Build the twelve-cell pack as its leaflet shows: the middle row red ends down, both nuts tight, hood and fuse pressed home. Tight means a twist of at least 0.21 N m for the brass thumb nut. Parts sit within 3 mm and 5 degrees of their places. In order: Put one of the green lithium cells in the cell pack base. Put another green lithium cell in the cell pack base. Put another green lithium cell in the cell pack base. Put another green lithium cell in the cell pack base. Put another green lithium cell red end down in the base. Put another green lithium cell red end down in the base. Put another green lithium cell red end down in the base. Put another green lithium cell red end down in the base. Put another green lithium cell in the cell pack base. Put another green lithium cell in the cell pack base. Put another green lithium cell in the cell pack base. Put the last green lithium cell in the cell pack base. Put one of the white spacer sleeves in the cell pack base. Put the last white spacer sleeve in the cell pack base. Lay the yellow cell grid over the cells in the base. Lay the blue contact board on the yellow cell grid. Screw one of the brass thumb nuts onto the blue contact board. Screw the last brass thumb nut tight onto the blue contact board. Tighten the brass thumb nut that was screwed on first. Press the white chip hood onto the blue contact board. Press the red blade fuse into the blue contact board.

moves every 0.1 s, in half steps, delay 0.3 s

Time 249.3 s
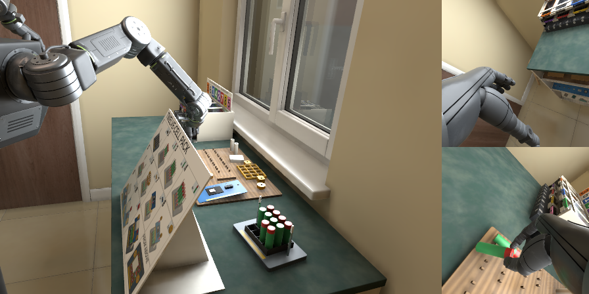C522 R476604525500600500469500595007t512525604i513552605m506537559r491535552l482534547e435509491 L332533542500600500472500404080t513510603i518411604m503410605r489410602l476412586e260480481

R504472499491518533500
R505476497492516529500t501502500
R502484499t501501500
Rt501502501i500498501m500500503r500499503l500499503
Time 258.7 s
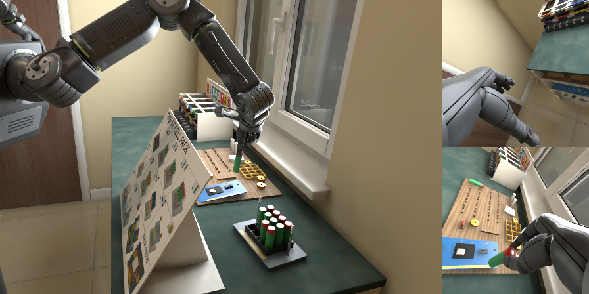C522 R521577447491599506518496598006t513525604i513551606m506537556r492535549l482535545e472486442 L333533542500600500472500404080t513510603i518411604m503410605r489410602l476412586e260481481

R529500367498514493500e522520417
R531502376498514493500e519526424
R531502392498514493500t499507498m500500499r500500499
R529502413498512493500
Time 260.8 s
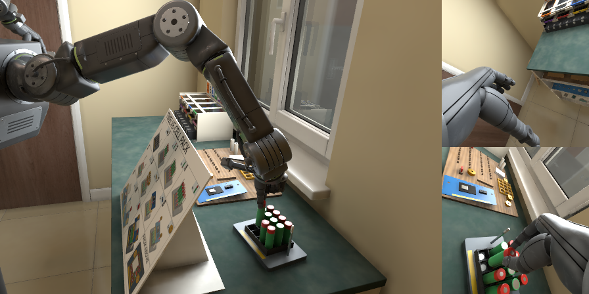C522 R532592406501600506534494594007t513525605i513551606m506537555r492535549l482535544e483501414 L333533542500600500472500404080t513510603i518411604m503410605r489410602l476412586e260481481

hold
hold
hold
R497498497
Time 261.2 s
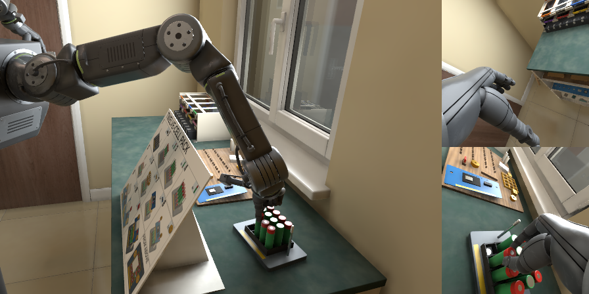C522 R532600406501600506534494594007t513525605i513551606m506537555r492535549l482535544e485507413 L333533541500600500472500404080t513510603i518411604m503410605r489410602l476412586e260481481

hold
Rt500506498i501495498
Rt500502500i500498500
R497498497t500499500i500501500
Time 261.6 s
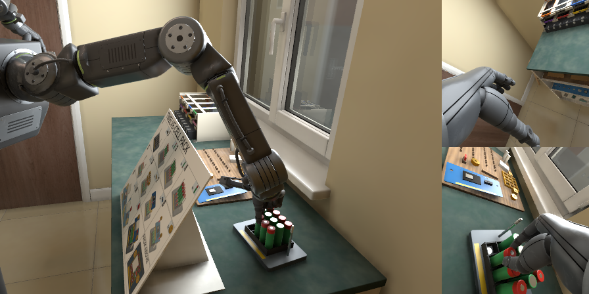C522 R532600406502600506534494594007t513525605i513551606m506537555r492535549l482535544e485507413 L333533542500600500472500404080t513510603i518411604m503410605r489410602l476412586e260481481

Rt500498500i500501500
Rt500498500i500502500
Rt500498500
Rt500496500i499505500m500500501r500500501l500500501
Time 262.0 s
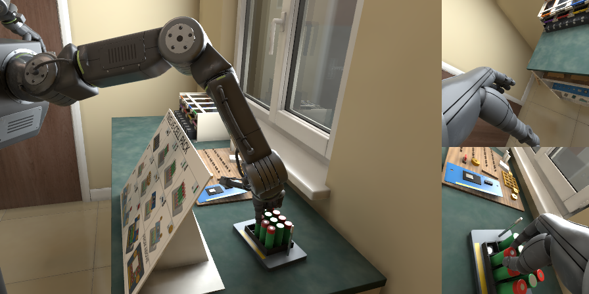C522 R532600406502600506534494594008t513524605i513552606m506537555r492535549l482535544e485507413 L333533542500600500472500404080t513510603i518411604m503410605r489410602l476412586e260481481

Rt500498500m500500504r500499504l500500502
Rl500498504
Rm499500503r500500503
Rm499501503r500500502
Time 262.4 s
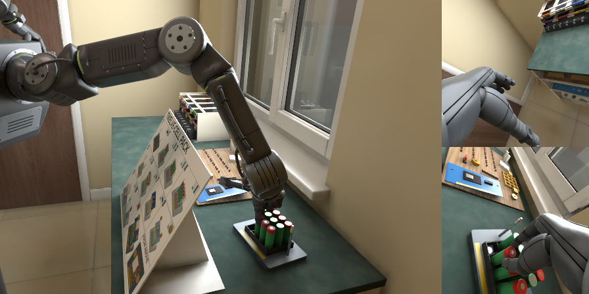C522 R532600405502600506534494594012t513521605i513555606m506537555r492535549l482535545e485507413 L333533542500600500472500404080t513510603i518411604m503410605r489410602l476412586e260481481

Rm500500502r500500502l501500501
Ri501499499m500500502l501500501
Rr500500502l500500501
Rt500501500m500500502l500500501
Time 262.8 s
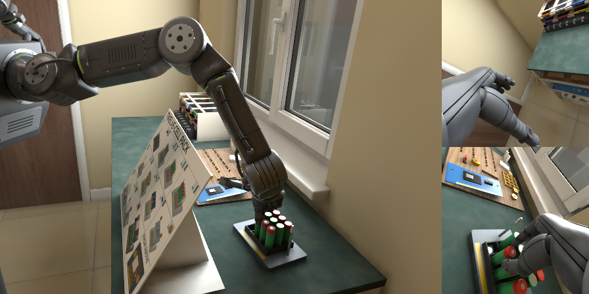C522 R532600405502600506534494594015t513520605i512558606m505537560r492534553l482533548e485507413 L333533542500600500472500404080t513510603i518411604m503410605r489410602l476412586e260481481

hold
hold
R498468499t500500499i500501500
R497440503
R493418523500498500500t500499500
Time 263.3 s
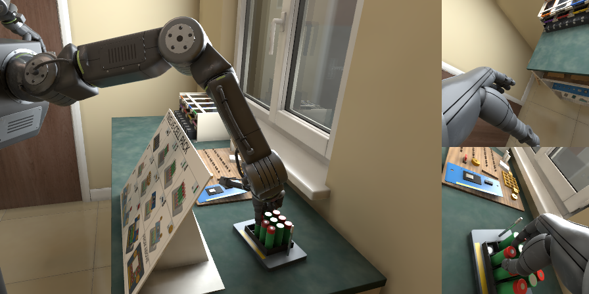C522 R532600405502600506534494594014t513521605i513557605m505537562r492534556l482533550e485507413 L333533542500600500472500404080t513510603i518411604m503410605r489410602l476412586e260481481

R490416549500494500500
R485438583500490500500
R481464611500486500500
R477484626498484501500e475458557
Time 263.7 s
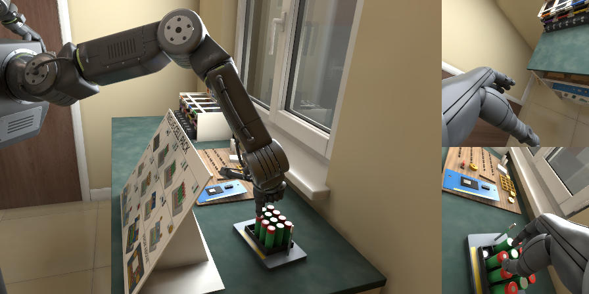C522 R532594406502600506534494594014t513521604i513558605m505537562r492534556l482533550e484503416 L333533541500600500472500404080t513510603i518411604m503410605r489410602l476412586e260481481

R474496634498482501500e476464556
R470502635499482502500
R466506636500480500500
R462510635500480500500
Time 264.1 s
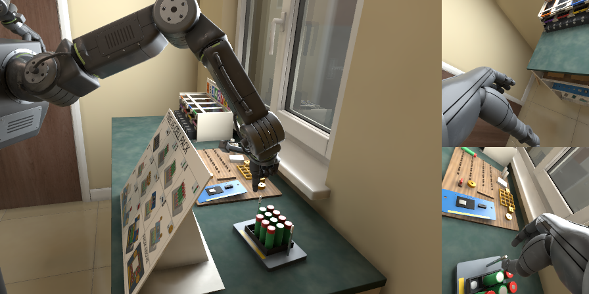C522 R530586419502600506529494596015t513520605i513558605m505537562r492534556l482533550e480494425 L333533542500600500472500404080t513510603i518411604m503410605r489410602l476412586e260480481

R458512634498480499500
R456516633498480499500
R455518631499478502500e484502556
R453520630500478500500e485504554
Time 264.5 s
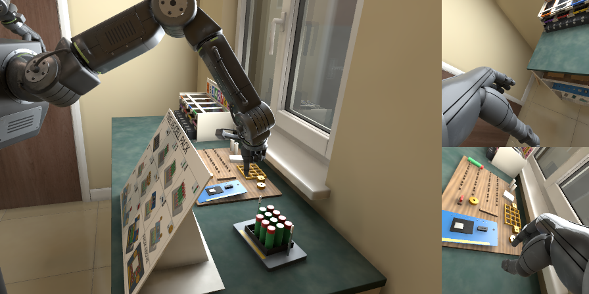C522 R525587441501600505519495598015t513520605i513558605m505537562r492534556l482533550e476490434 L333533542500600500472500404080t513510603i518411604m503410605r489410602l476412586e260481481

R449518629500478500500e482508555
R445518628500478500500e479508559
R443518627498478499500e478514562
R440518624498478499500e470518577
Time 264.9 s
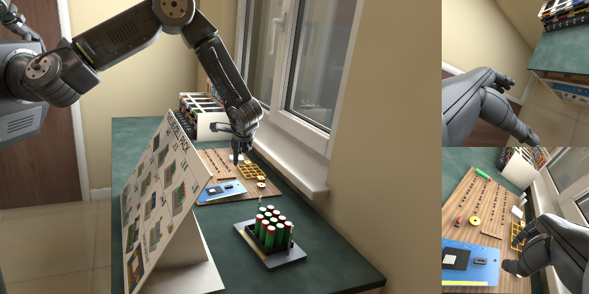C522 R518590465500600503506497600015t513520605i513558605m505537562r492534556l482533550e474490444 L333533542500600500472500404080t513510603i518411604m503410605r489410602l476412586e260480481

R438518624500480500500e453528601
R434520621500480500500e434538621
R430520622500480500500e420548627
R426522620500478500500e409556624
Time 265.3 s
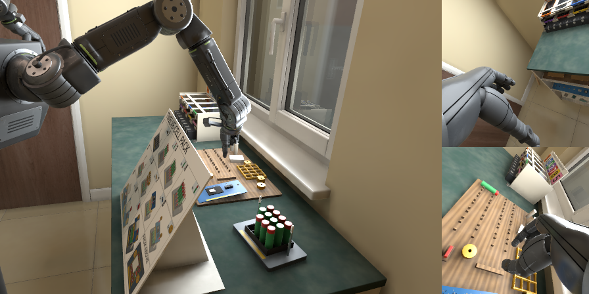C522 R509593486500600502494498600015t513520605i513558605m505537562r492534556l482533550e470491454 L333533542500600500472500404080t513510603i518411604m503410605r489410602l476412586e260481481

R425522618500478500500e412558606
R425524616500480500500
R428526613500480500500
R437532605500484500500
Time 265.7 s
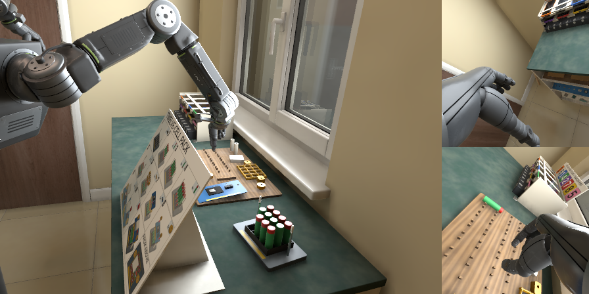C522 R499597505500600501483499598015t513520605i513558605m505537562r492534556l482533550e458498473 L333533542500600500472500404080t513510603i518411604m503410605r489410602l476412586e260481481

R445536597500488500500e450562546
R458542584e453568541
R466542567e457570536
R479530544e471552523
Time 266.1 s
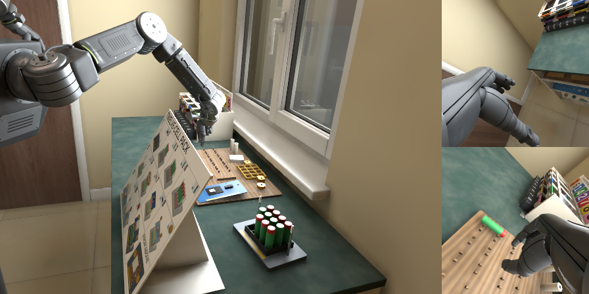C522 R488601524500600500472500596015t513520605i513558605m505537562r492534556l482533550e447506485 L333533542500600500472500404080t513510603i518411604m503410605r489410602l476412586e260480481

hold
hold
R500500500
hold
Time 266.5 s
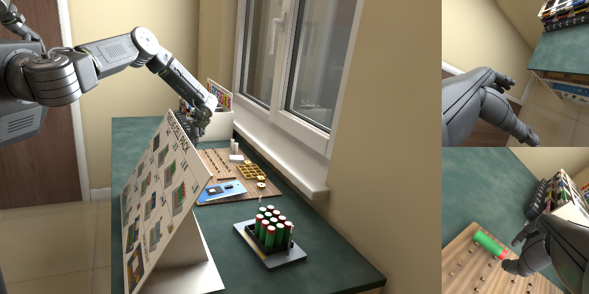C522 R482607536500600499469501595015t513520605i513558605m505537562r492534556l482533550e441516491 L332533542500600500472500404080t513510603i518411604m503410605r489410602l476412586e260481481

hold
hold
hold
hold
R501498496
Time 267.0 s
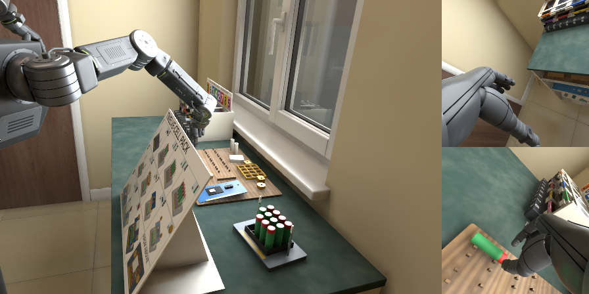C522 R481608537500600500469500595015t513520605i513558605m505537562r492534556l482533550e440518491 L333533542500600500472500404080t513510603i518411604m503410605r489410602l476412586e260481481

hold
hold
R501500498
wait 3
R501512498e497518503
R501526496e494534507
R501534496e496542507
R501534496e501538504
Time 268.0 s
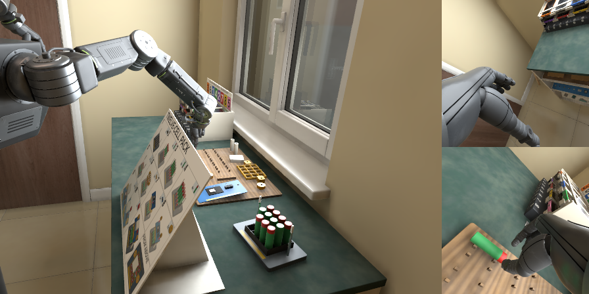C522 R482608537500600500469500595015t513520605i513558605m505537562r492534556l482533550e440518491 L333533542500600500472500404080t513510603i518411604m503410605r489410602l476412586e260481481

R499524498
hold
hold
hold
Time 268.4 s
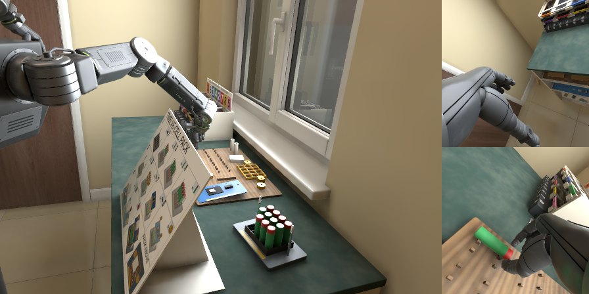C522 R482614536500600500469500595015t513520605i513558605m505537562r492534556l482533550e439523492 L333533542500600500472500404080t513510603i518411604m503410605r489410602l476412586e260481481

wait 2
Rt500503500i500499500
Rt500506500i500496500
hold
Rt500505500i500496500
Rt500500499i500496500
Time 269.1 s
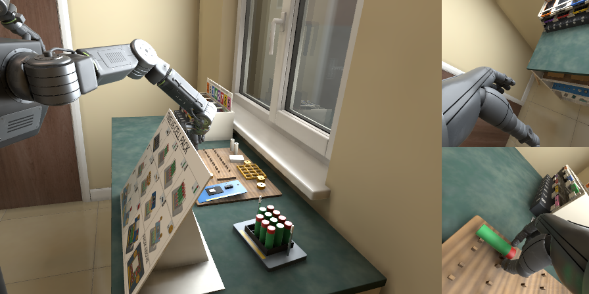C522 R482615536500600500469500595015t513520605i513558605m505537562r492534556l482533550e439524492 L333533542500600500472500404080t513510603i518411604m503410605r489410602l476412586e260480481

Ri500496500
Ri500496500
Rt501503500i500499500
Rt501505499i500499499m500500498r500500498l500500499
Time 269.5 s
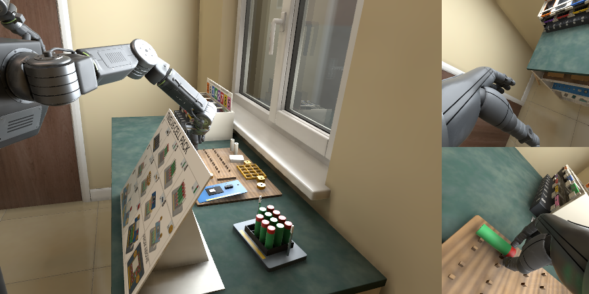C522 R482615536500600500469500595008t512524605i513554605m505537562r492534556l482533550e439524492 L333533542500600500472500404080t513510603i518411604m503410605r489410602l476412586e260480481

Rt500506499i500498499l500500498
Rt500505499m500500497r500500498
Rr500500498
hold
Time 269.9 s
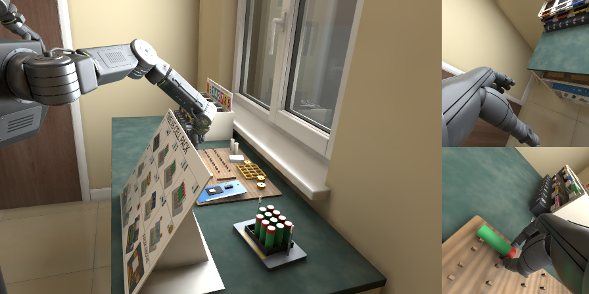C522 R482615536500600500469500595008t513524604i513552605m505537562r492534555l482533550e439524492 L333533542500600500472500404080t513510603i518411604m503410605r489410602l476412586e260480481

Rl501501499
hold
R501498498
R506498500
R512498503
hold
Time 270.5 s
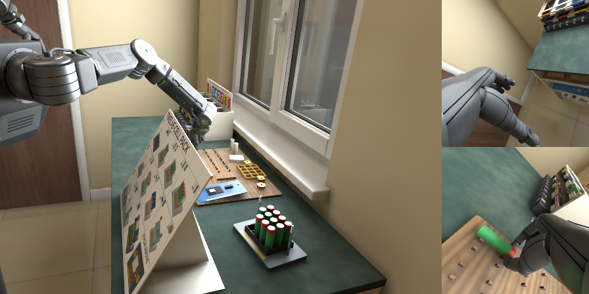C522 R482615536500600500469500595007t512525604i513552605m506537559r492534552l482534547e439524492 L333533542500600500472500404080t513510603i518411604m503410605r489410602l476412586e260480481

hold
hold
R502498499
hold
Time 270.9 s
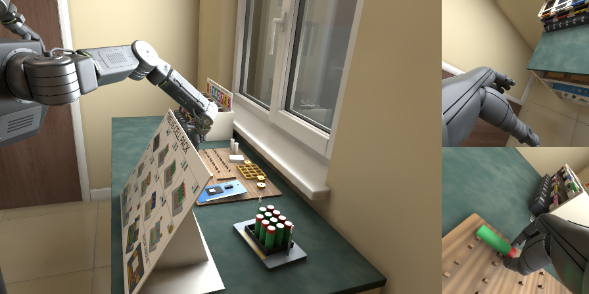C522 R483615537500600500469500595007t512525604i513552605m506537559r492534552l483534547e440525492 L332533542500600500472500404080t513510603i518411604m503410605r489410602l476412586e260480481

hold
R499500498t500503500
R495500496t500501500i500499500
Rt500499500i500501500
Rt500499500i500501500
Rt500498500i500502500
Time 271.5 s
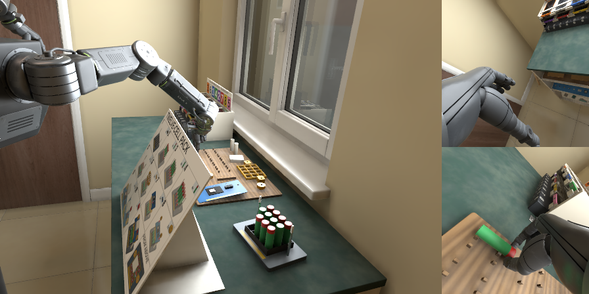C522 R484615537500600500469500595007t512525604i513552605m506537559r492534552l483534547e441525492 L333533542500600500472500404080t513510603i518411604m503410605r489410602l476412586e260480481

Rt501497500i500503500
hold
Rt501499500i500503500m500500501r500500501l500500501
Rt500504500i500497500m500500503r500500503l500499503
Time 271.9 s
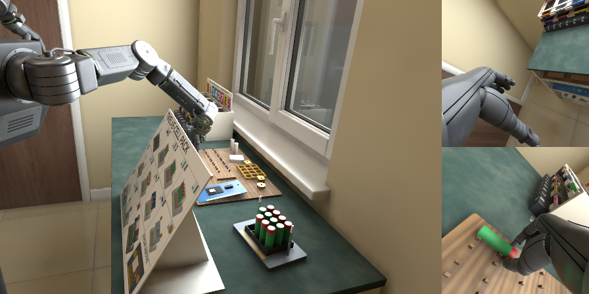C522 R483615537500600500469500595010t512523605i513554605m505537559r492534552l483534547e440525492 L333533542500600500472500404080t513510603i518411604m503410605r489410602l476412586e260480481

Rt500506500i500495500
Rt500506500
Rt500501500i500495500
Rt500503499i500497499
